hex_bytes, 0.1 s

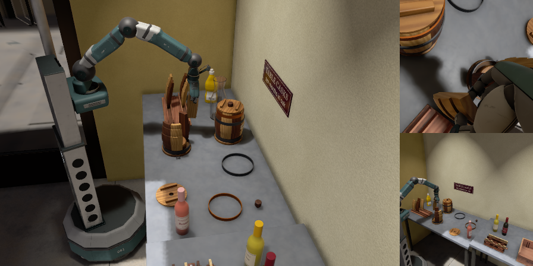R -31 927 1635, -16 79 59, 7 61 -79, 10, tips 18 28 108, 18 59 107, 6 46 64. Base. Camera 1169, 0 58 81, 100 -1 0

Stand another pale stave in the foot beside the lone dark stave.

82587177D8078C890DFFF800800800800800800800800800800800800
